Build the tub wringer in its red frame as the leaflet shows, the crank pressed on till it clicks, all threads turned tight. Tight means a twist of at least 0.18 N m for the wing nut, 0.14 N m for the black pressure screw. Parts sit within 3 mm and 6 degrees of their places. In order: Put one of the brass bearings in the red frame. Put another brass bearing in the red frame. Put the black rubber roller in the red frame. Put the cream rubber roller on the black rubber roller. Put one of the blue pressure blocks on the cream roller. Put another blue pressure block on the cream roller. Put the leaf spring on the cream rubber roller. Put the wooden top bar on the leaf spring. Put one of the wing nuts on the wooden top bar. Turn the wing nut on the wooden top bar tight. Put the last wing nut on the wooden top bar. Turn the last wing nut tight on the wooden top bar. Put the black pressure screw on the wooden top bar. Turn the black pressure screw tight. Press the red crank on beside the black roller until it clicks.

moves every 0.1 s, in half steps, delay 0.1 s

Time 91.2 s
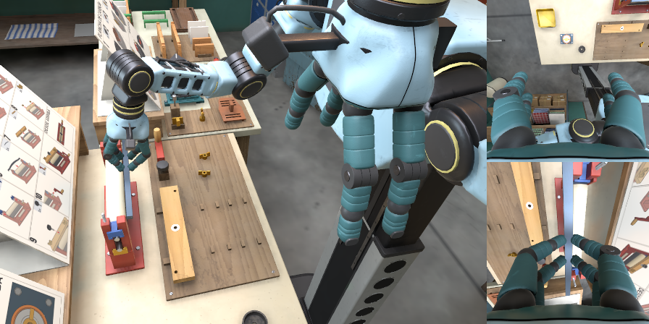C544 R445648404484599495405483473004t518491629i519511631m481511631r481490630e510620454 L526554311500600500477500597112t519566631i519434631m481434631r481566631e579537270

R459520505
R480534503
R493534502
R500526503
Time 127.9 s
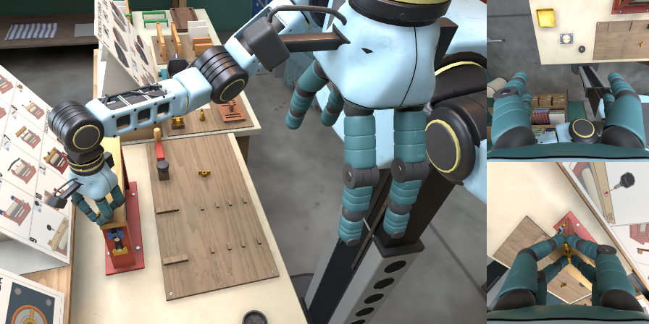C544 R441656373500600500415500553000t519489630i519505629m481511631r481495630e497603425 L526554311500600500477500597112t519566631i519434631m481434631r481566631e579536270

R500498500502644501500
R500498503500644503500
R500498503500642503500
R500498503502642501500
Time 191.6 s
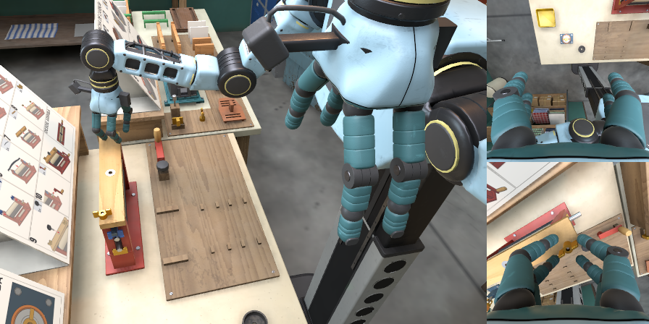C544 R432655435499600500510500600026t519479631i519521631m481521631r481479631e505617452 L526554311500600500477500597112t519566631i519434631m481434631r481566631e579537270

R502498501498356499500
R502498501498356499500
R503500502497356500500
R500500503498356499500
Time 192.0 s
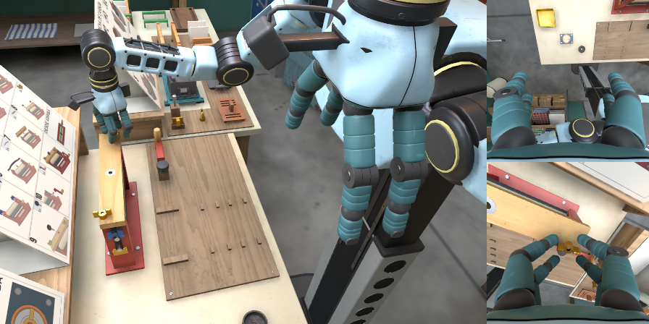C544 R432655435500600500429500571026t519479631i519521631m481521631r481479631e503614460 L526554311500600500477500597112t519566631i519434631m481434631r481566631e579537270

R500498503498356499500
R500498503498356499500
R503498502498356499500
R502498501498356499500
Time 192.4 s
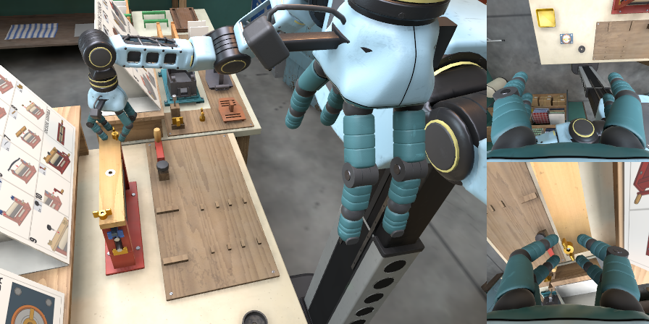C544 R432655435501600500402501480026t519479631i519521631m481521631r481479631e500609468 L526554311500600500477500597112t519566631i519434631m481434631r481566631e579537270

R503500502498356499500
R502500501500356500500
R502500501500356500500
R502498501500356500500
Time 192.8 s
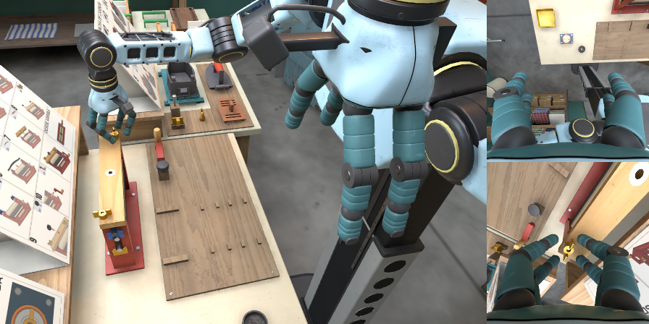C544 R432655435501600501453501412026t519479631i519521631m481521631r481479631e498605472 L526554311500600500477500597112t519566631i519434631m481434631r481566631e579537270

R503498502498356499500
R502498501498356499500
R502498501498356499500
R502498501500356500500
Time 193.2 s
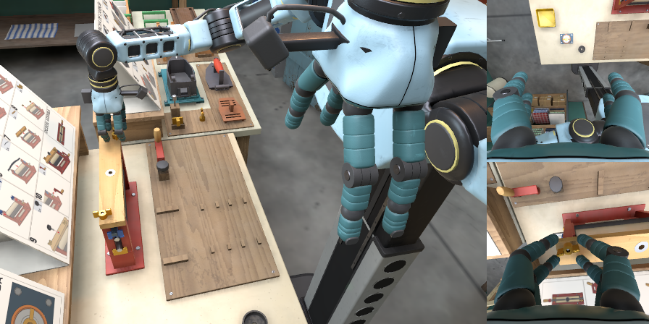C544 R432655435501600501538500407026t519479631i519521631m481521631r481479631e497601475 L526554311500600500477500597112t519566631i519434631m481434631r481566631e579537270

R503498502500356500500
R502498501500356500500
R502498501500356500500
R502498501500356500500
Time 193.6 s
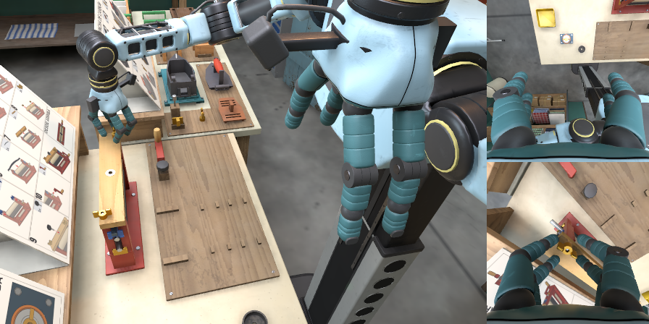C544 R432655435500600501595500470026t519479631i519521631m481521631r481479631e495598478 L526554311500600500477500597112t519566631i519434631m481434631r481566631e579537270

R502498501500364500500
R502498501500404500500
hold
hold
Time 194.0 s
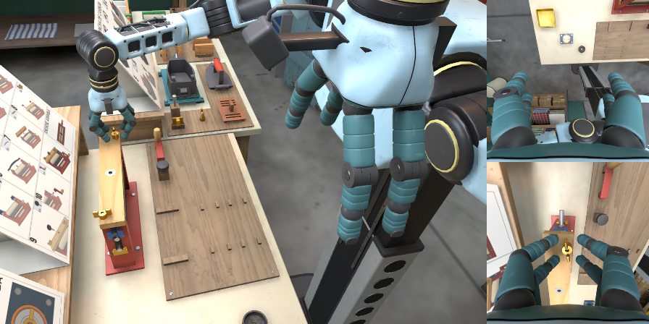C544 R432655435500600501591500541026t519479631i519521631m481521631r481479631e494595479 L526554311500600500477500597112t519566631i519434631m481434631r481566631e579537270

hold
hold
Rt500505500i500495500m500496500r500505500
R503500502500504500500
Rt500505500
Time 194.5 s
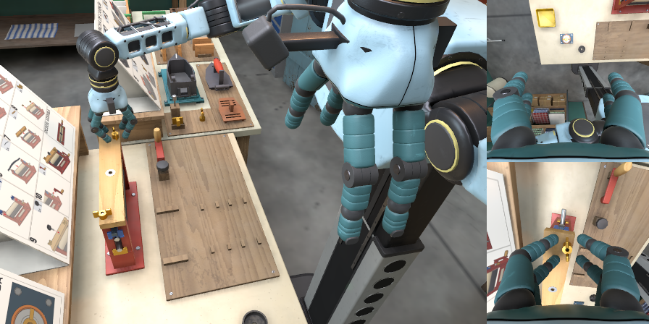C544 R432655435500600501590500543024t519480631i519521631m481520631r481480631e494595479 L526554311500600500477500597112t519566631i519434631m481434631r481566631e579537270

R502498501500506500500t500505500i500495500m500496500r500505500
R502498501499508502500t500505500i500495500m500496500r500505500
R502498501499514502500t500505500i500495500r500505500
R502500501500532500500t500505500i500495500m500496500r500505500
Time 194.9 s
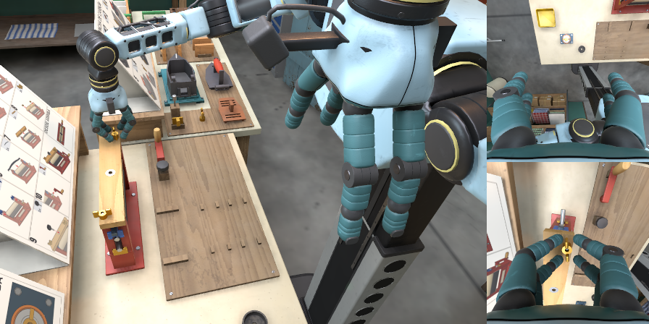C544 R432655435500600501592500540012t519487631i519515631m481516631r481486631e495596479 L526554311500600500477500597112t519566631i519434631m481434631r481566631e579537270

R503500500500554500500t500505500i500495500m500496501r500505500
R503500500500586500500t500500499i500495500r500505500
R504500501500616500500i500495500m500496500r500505500
R504500501500634500500i500495500m500494500r500505500
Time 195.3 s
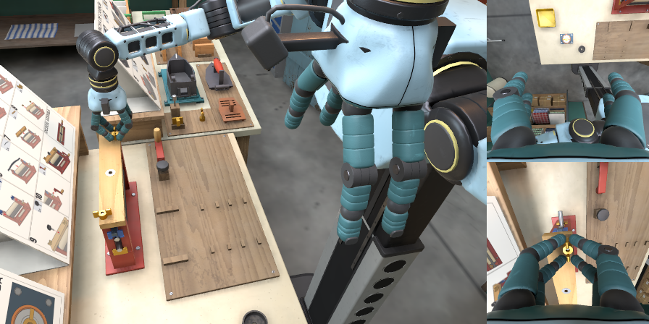C544 R432655435499600501599501512003t519490632i519509631m481512631r481491631e495597479 L526554311500600500477500597112t519566631i519434631m481434631r481566631e579537270

R503498502500642500500t500506498i500497498m500495498r500503498
R502498501500644500500t500511497i500491495m500489495r500509495
R502500501500644500500t500515494i500486491m500483490r500515491
R502500501500644500500i500485491m500483491r500516491
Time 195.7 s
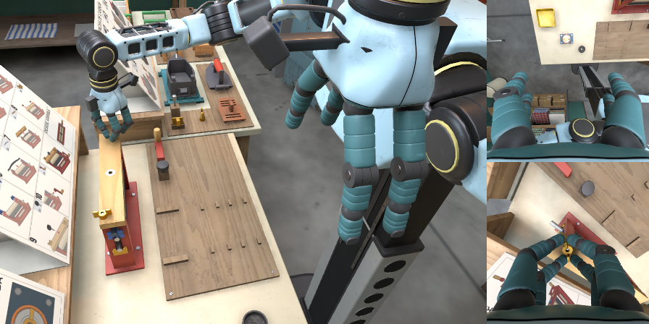C544 R432655435500600501568500426000t519490631i519506630m481510631r481493631e496601476 L526554311500600500477500597112t519566631i519434631m481434631r481566631e579537270

R503498502500644500500i500484491r500515492
R502498501500644500500
R502498501500644500500t499511496
R502498501500644500500
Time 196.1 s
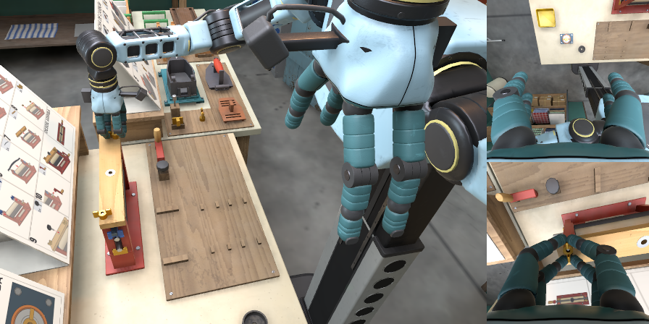C544 R432655435501600500498500400000t519491630i519506630m481510631r481494630e497604474 L526554311500600500477500597112t519566631i519434631m481434631r481566631e579537270

R503498502502644501500
R503498502502644501500
R503498502502644501500
R503498502499644502500e511518478
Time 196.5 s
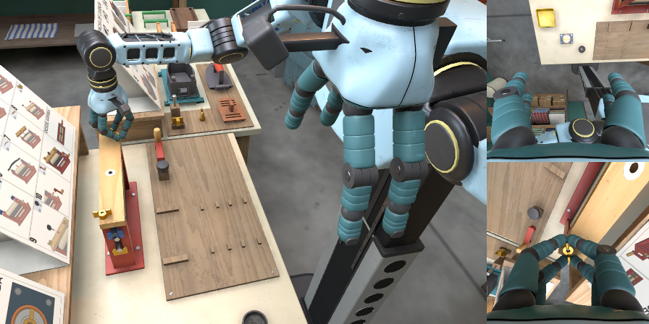C544 R432655435501600500416501446000t519491631i519506630m481510631r481494630e500609469 L526554311500600500477500597112t519566631i519434631m481434631r481566631e579537270

R503498502499644502500
R503498502502644501500
R505498504502644501500
R505498504502646501500
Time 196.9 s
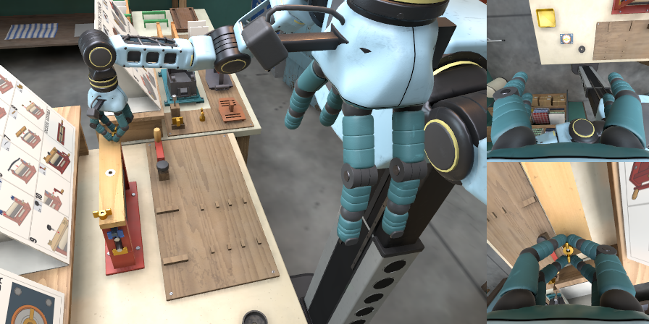C544 R432655434500600499402501520000t519491631i519506630m481510631r481494630e501611465 L526554311500600500477500597112t519566631i519434631m481434631r481566631e579536270

R505498504500644500500
R505498504500644500500i500485492m500483491
R505498504501644498500
R506498502501644498500
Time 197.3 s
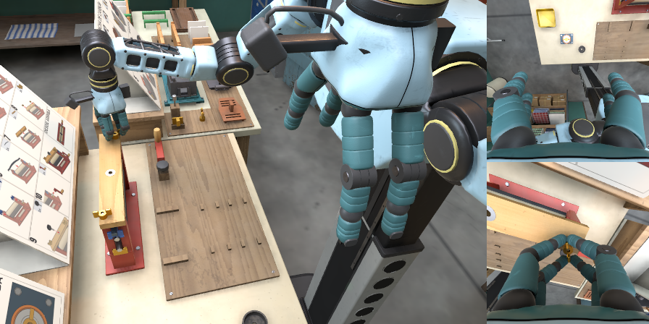C544 R432655435499600499453501588000t519491631i519506630m481510631r481494630e504615458 L526554311500600500477500597112t519566631i519434631m481434631r481566631e579537270

R506498502503644500500
R506498502503644500500e507508453
R506498502503644500500
R506498502500644500500
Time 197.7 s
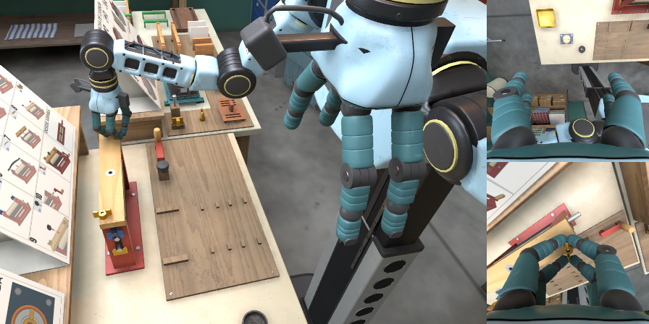C544 R431655435499600500538501593000t519491631i519506630m481509631r481494630e506617450 L526554311500600500477500597112t519566631i519434631m481434631r481566631e579537270

R504498501500636500500e506498435
R506498499500594500500
R506498499501548498500
hold
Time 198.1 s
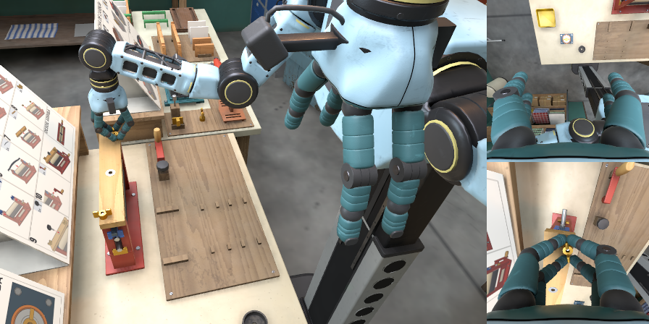C544 R432655435499600500593501538000t519491631i519506630m481509630r481493630e507618440 L526554311500600500477500597112t519566631i519434631m481434631r481566631e579537270

hold
hold
Rt500509496i500489495m500487494r500512494e499498492
R504498501500496500500t500503498i500496498m500496498r500504498
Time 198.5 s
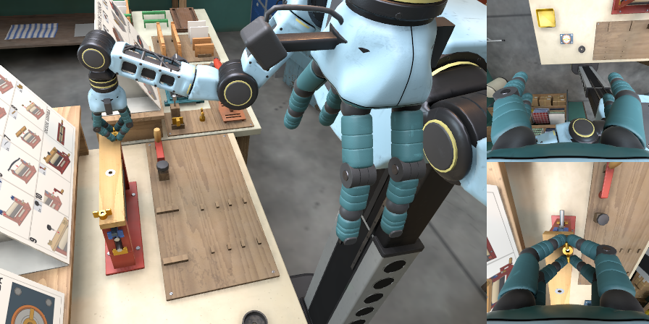C544 R432655435500600501595500531000t519491631i519506630m481509630r481493630e507617439 L526554311500600500477500597112t519566631i519434631m481434631r481566631e579537270

R504498501500490500500t500499500i500501500m500501500r500499500e499496484
R504498501500482500500t500497500i500503500m500503500r500497500e499496487
R504498501500466500500t500495500i500505500m500506500r500496500
R503498500500446500500t500483499i500519500m500517500r500483499
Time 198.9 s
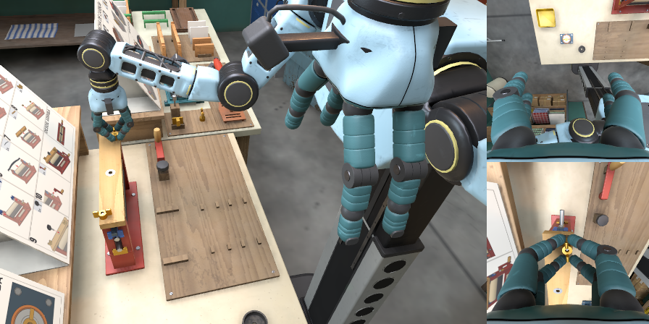C544 R432655435500600501594500535003t519489631i519508630m481510630r481490631e507617437 L526554311500600500477500597112t519566631i519434631m481434631r481566631e579537270

R502498501500422500500t500482500i500519501r500479499
R502500501499402502500t500487500m500513501r500481499
R500500503497390500500t500496500r500492500e492502551
R500498503498386499500m500503500r500499500
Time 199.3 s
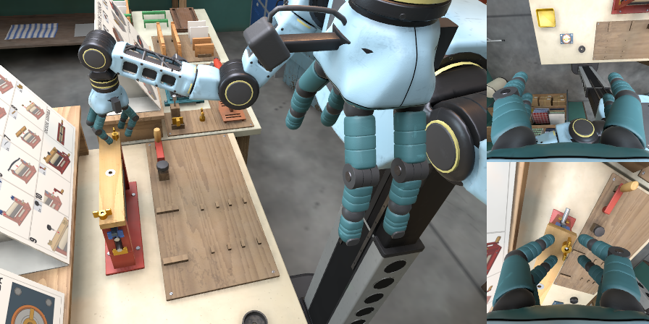C544 R432655435499600501565500576038t519472631i519526631m481526631r481470630e507618442 L526554311500600500477500597112t519566631i519434631m481434631r481566631e579537270

R500498503498384499500r500502501
R502498501498384499500
R496500499497386500500
R491502496499386502500r500501500
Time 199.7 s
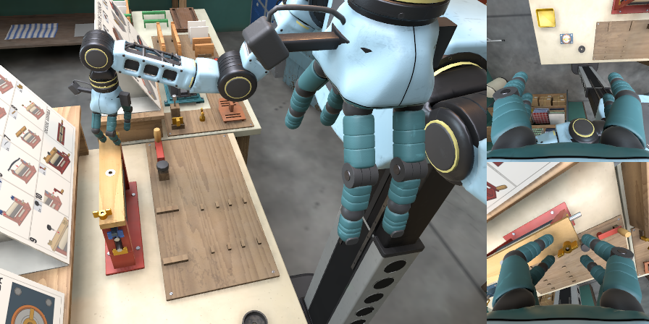C544 R432655435500600500509500600039t519472631i519527631m481528631r481471631e505617449 L526554311500600500477500597112t519566631i519434631m481434631r481566631e579537270

R487502491497386500500
R491502486498386499500
R495502484498386499500
R500502483499392502500e485484527
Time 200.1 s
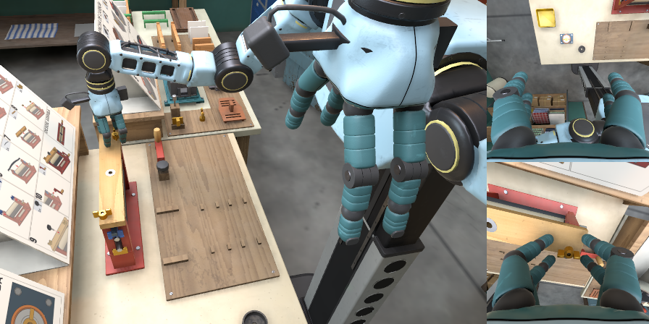C544 R430656433500600500443500582039t519472631i519527631m481528631r481472631e502615454 L526554311500600500477500597112t519566631i519434631m481434631r481566631e579537270

R505500489499424502500
R505498496499460502500
hold
R502500501498498499500
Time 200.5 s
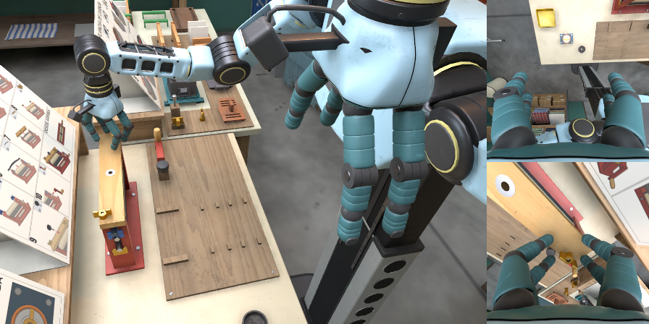C544 R430656431500600500410500544039t519472631i519527631m481528631r481472631e501613458 L526554311500600500477500597112t519566631i519434631m481434631r481566631e579537270

hold
hold
Rt500506500i500494500m500495500r500506500
Rt500512500i500488500m500488500r500512500
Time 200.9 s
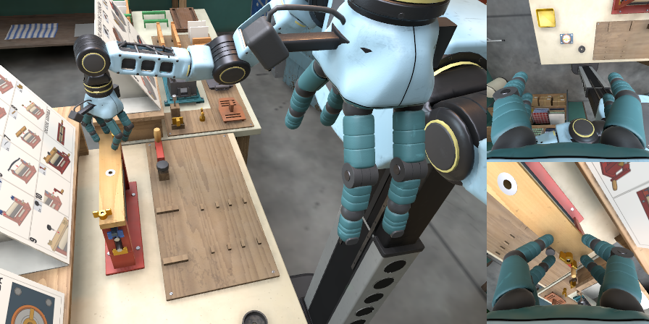C544 R430656431500600499410500543039t519472631i519527631m481528631r481472631e501613458 L526554311500600500477500597112t519566631i519434631m481434631r481566631e579537270

Ri500488500r500512500
R503498500500498500500t500511500i500489500m500488500r500512500
Rt500505499i500492498m500493498r500508498
R502498501t500516493i500475488m500476489r500524488
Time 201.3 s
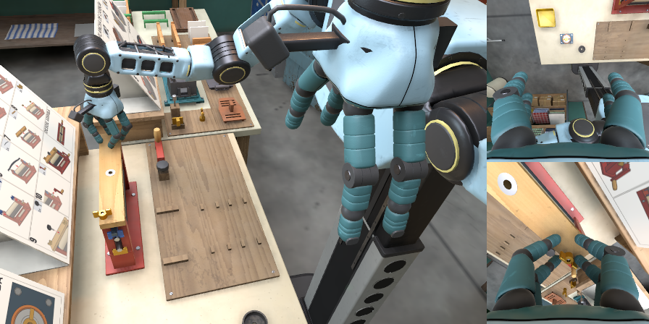C544 R430656431500600499410500543016t519484631i519516631m481517631r481483631e501613458 L526554311500600500477500597112t519566631i519434631m481434631r481566631e579537270

R503500502500502500500t500526484i500462473m500461473r500538473
R503498502500506500500t500528481i500461467m500456465r500542465
R500498503500514500500t500520487i500471477m500460470r500539471
R498498503500526500500t500514491i500479484m500466478r500532478
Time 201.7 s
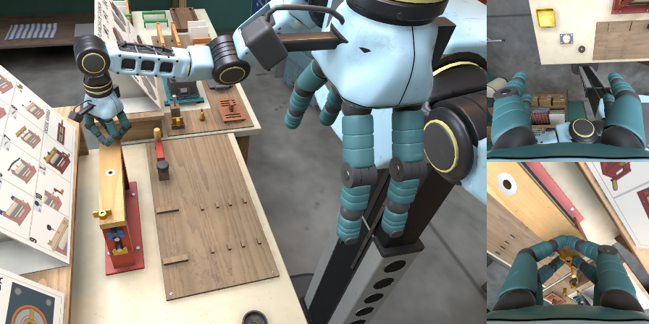C544 R430656431500600499411500545000t519494627i519503626m481513630r481488629e501613457 L526554311500600500477500597112t519566631i519434631m481434631r481566631e579537270

R495498506500558500500t500508495i500487491m500474485r500525486
R492498511500592500500t500502499i500495497m500482492r500517492
R491498516500614500500t500495502i500505501m500491497r500508497
R493498520502624501500t500491504i500512504m500499500r500501500
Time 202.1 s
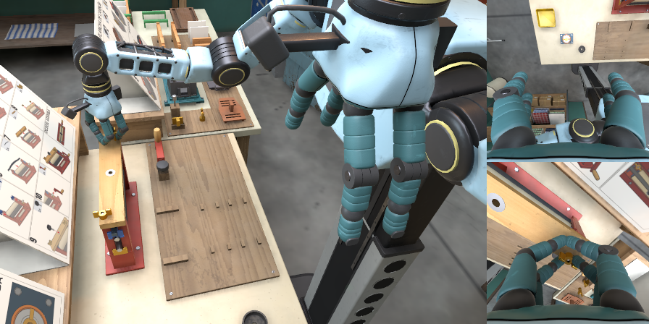C544 R429656431500600499427501569000t519492627i519503626m481514630r481488630e501613455 L526554311500600500477500597112t519566631i519434631m481434631r481566631e579537270

R497498520502624501500t500492503r500501500
R501498523502626501500t500501499i500499499m500489495r500511495
R503498522502626501500t499519489i500474484m500469481r500531481
R509500522502626501500t499531479i500459466m500455463r500544463
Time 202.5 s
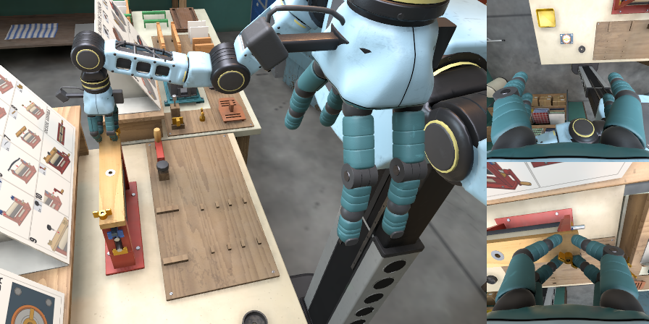C544 R427656434500600499494501600011t519485630i519513629m481515631r481486630e502614450 L526554311500600500477500597112t519566631i519434631m481434631r481566631e579537270

R513498519503626500500t500527482i500464468m500455461r500545460
R514498518501620498500t500519488i500474478m500460469r500541468e510506473
R513498512501594498500t500513493i500481486m500466477r500535477
R511498508500564500500t500507496i500488492m500473484r500528484
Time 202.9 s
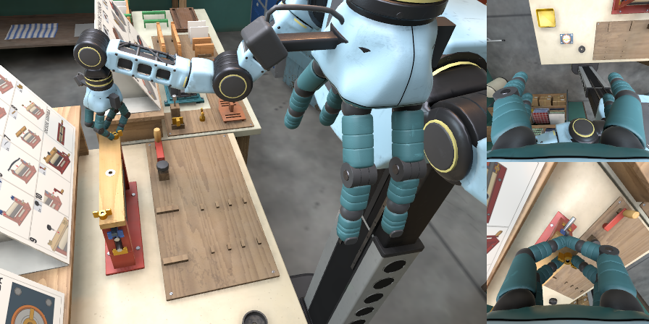C544 R428656438499600500569501572000t519493626i519502624m481512630r481487630e504616444 L526554311500600500477500597112t519566631i519434631m481434631r481566631e579537270

R508498506500538500500t500501500i500496498m500481491r500520491
R506498505500524500500t500495502i500505502m500491496r500511496
Rt500490504i500514505m500499500r500502499
R503498502501508498500m500499500
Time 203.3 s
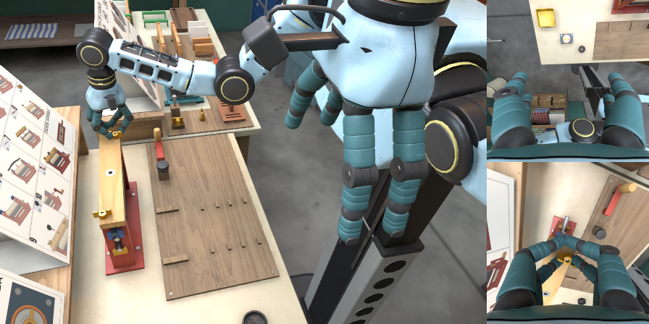C544 R429656439499600500583501556000t518491627i519504625m481513630r481486630e505617442 L526554311500600500477500597112t519566631i519434631m481434631r481566631e579537270

Rt500501500i500501500m500489495r500512495
Rt500519490i500475485m500469482r500532481
Rt500531479i500459466m500456463r500546462
Rt500527481i500463468m500455460r500547460
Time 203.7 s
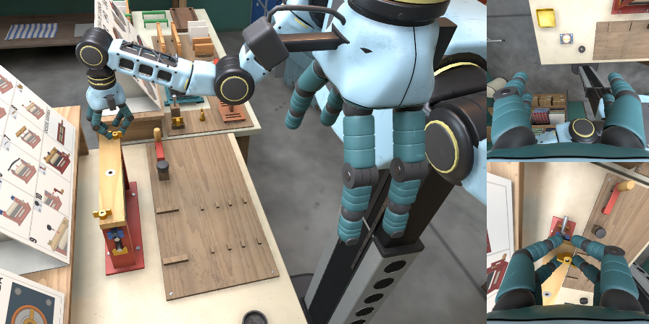C544 R429656439500600500584500554002t518489628i519508626m481514630r481485630e505616442 L526554311500600500477500597112t519566631i519434631m481434631r481566631e579537270

R503498502t500521485i500471474m500457463r500545462
Rt500510494i500484488m500468478r500533478
Rt500492503i500508503m500493496r500508496
Rt500481506i500524508m500509501r500492501
Rt500481506i500525508m500510501r500491501
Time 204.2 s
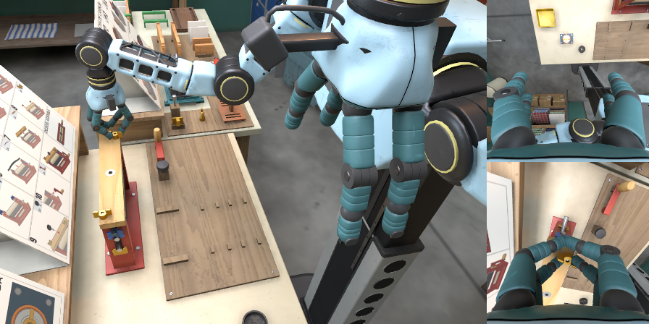C544 R429656439500600500584500554000t518490626i519504623m481513630r481485630e505616442 L526554311500600500477500597112t519566631i519434631m481434631r481566631e579537270

Rt500487504i500519506m500511502r500491502
Rt500496501i500508502m500509501r500493501
R500498503i500501500m500503500
R502492501t500502500i500499500m500499500r500500499
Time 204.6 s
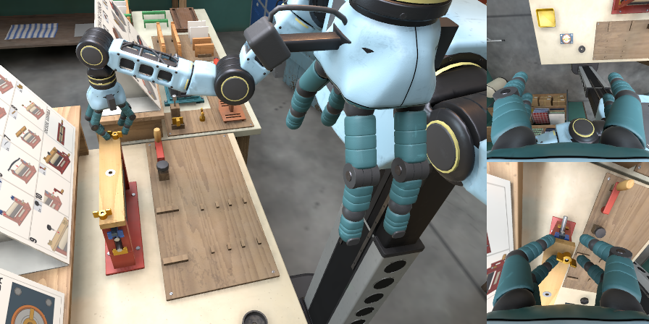C544 R430656439500600500585500553035t518474631i519525631m481524631r481476631e505616442 L526554311500600500477500597112t519566631i519434631m481434631r481566631e579537270

R502484501r500502500
R502476501i500498500
R502472501t500501500
R503474502r500501500
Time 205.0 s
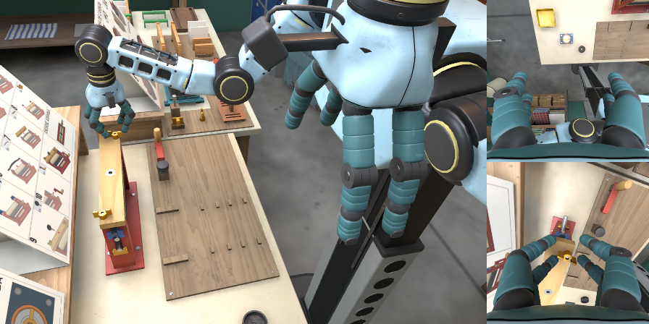C544 R429654439500600500585500553032t518476631i519524631m481523631r481477631e504616442 L526554311500600500477500597112t519566631i519434631m481434631r481566631e579537270

Rt500501500
R502492501
Rt500501500i500499501
hold
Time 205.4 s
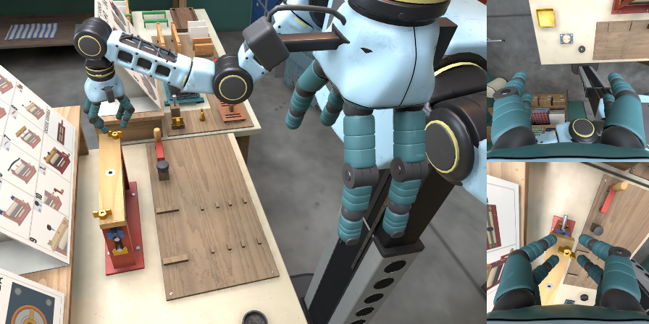C544 R429650439500600500585500553030t518477631i519523631m481522631r481478631e504616442 L526554311500600500477500597112t519566631i519434631m481434631r481566631e579537270

hold
R508490503500486500500t500493500i500507500m500508500r500492500
R514480505500468500500
R523470509499442502500e507508545
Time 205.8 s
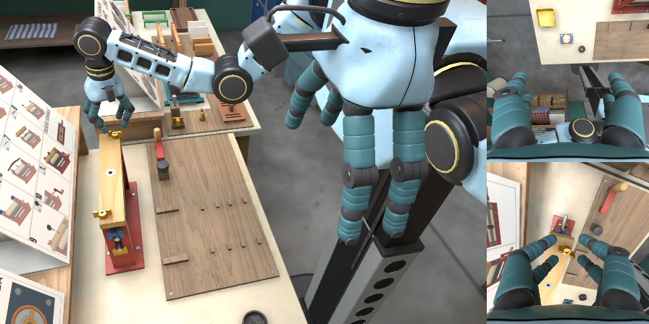C544 R430649439500600501581500559038t518473631i519527631m481527631r481473631e504616443 L526554311500600500477500597112t519566631i519434631m481434631r481566631e579537270

R532464514499422502500e505502615
R550474520500404500500e513496648
R567492524500392497500e526494643
R572512523498386496500e535482635
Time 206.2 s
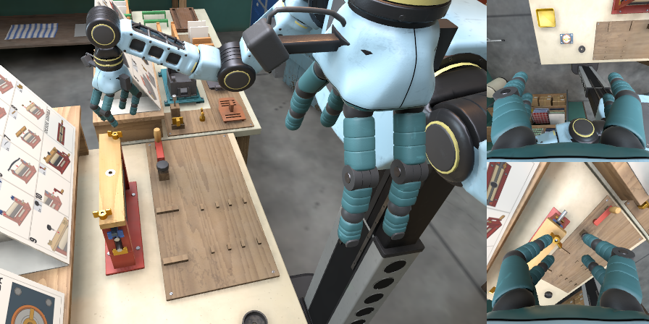C544 R437644441498600501540500592043t518470631i519530631m481530631r481470631e507616463 L526554311500600500477500597112t519566631i519434631m481434631r481566631e579537270

R569526521498384496500e531462640
R563542519498382496500e527446632
R559554518498384496500e529454603
R550562517498384496500
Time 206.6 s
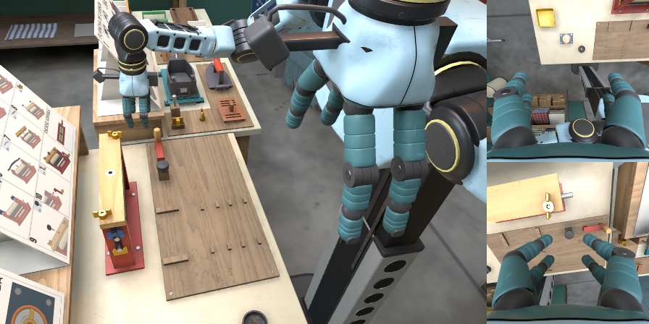C544 R448651444499600501470499595043t518470631i519530631m481530631r481470631e512609485 L526554311500600500477500597112t519566631i519434631m481434631r481566631e579537270

R542566514497384498500
R534570510497384498500
R528572509498384499500
R521574508498384499500
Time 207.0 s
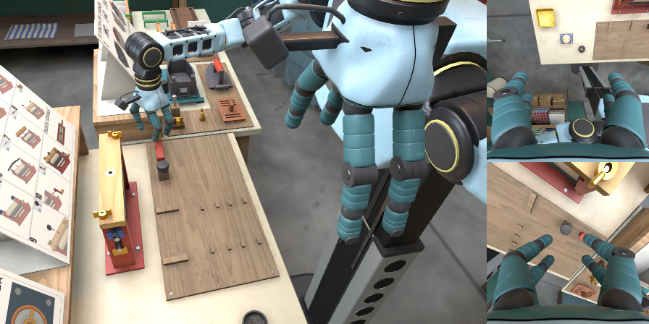C544 R454661446500600500420500561043t518470631i519530631m481530631r481470631e516607491 L526554311500600500477500597112t519566631i519434631m481434631r481566631e579537270

R517576507500384500500
R512574504500392500500
R508570503500406500500
R504558501500432500500
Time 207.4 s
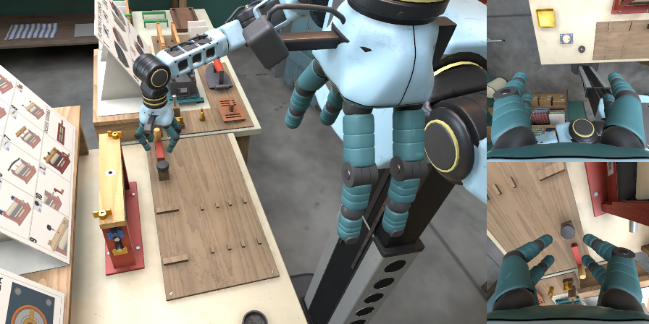C544 R457676447501600500400501490043t518470631i519530631m481530631r481470631e516606492 L526554311500600500477500597112t519566631i519434631m481434631r481566631e579537270

R504542501499462502500
R503526500499484502500
hold
R502504501
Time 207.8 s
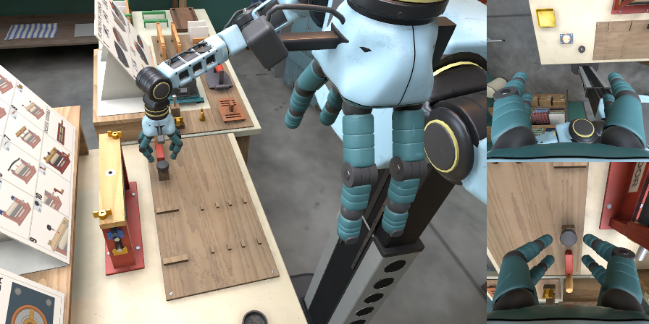C544 R457682447500600500404500473043t518470631i519530631m481530631r481470631e516607491 L526554311500600500477500597112t519566631i519434631m481434631r481566631e579537270

hold
hold
R502506501
R500516500
R500532500
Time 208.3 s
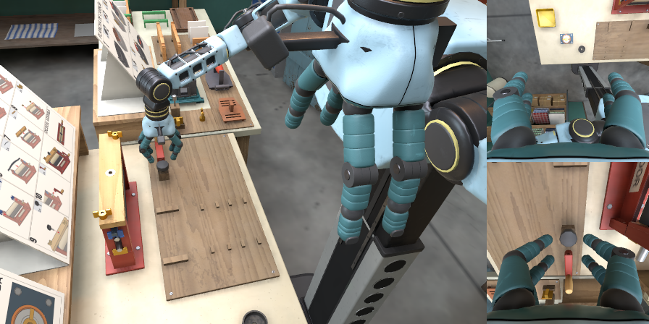C544 R457683447500600500404500473043t518470631i519530631m481530631r481470631e516607491 L526554311500600500477500597112t519566631i519434631m481434631r481566631e579537270

R500542500
R502544501
R502538501
R502528501
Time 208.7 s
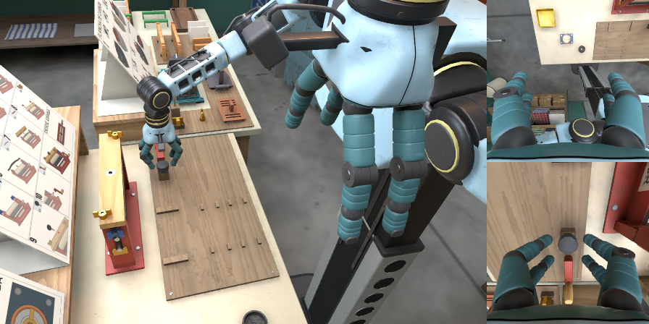C544 R456690447501600500404500473043t518470631i519530631m481530631r481470631e516610488 L526554311500600500477500597112t519566631i519434631m481434631r481566631e579537270

R503518500
R503510500
hold
hold
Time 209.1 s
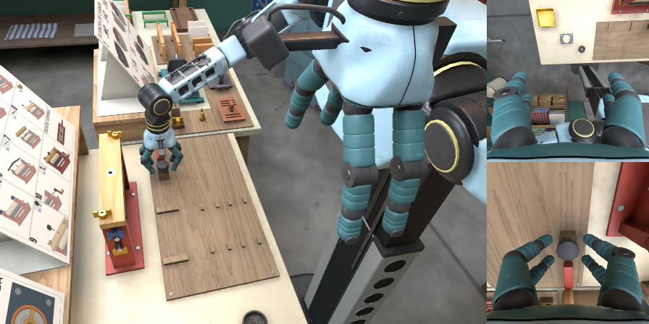C544 R457693447500600500404500473043t518470631i519530631m481530631r481470631e516611487 L526554311500600500477500597112t519566631i519434631m481434631r481566631e579537270

hold
Rt500505500i500495500m500495500r500505500
hold
Rt500505500i500495500m500495500r500505500
Rt500506500i500495500m500495500r500506500
